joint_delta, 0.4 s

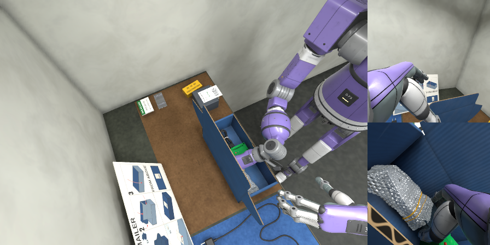R joints 30 5 -45 87 -31 -80 45, 481 -74 41, 12 -38 -92, 98 -9 16, 55, tips 15 17 124, 21 88 126, 4 86 126, -12 84 122. L joints 62 46 -18 106 88 -68 38, 496 131 475, -2 -77 -64, -95 21 -22, 96, tips 15 12 123, 21 -106 124, 4 -106 125, -13 -107 122. Torso joints 522. Base. Camera 737 78 1020, -16 -43 -89, -84 52 -10

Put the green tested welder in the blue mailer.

R499499499495498503501485t501529492i502491501m499487498r499496500 L499500500501500500500500
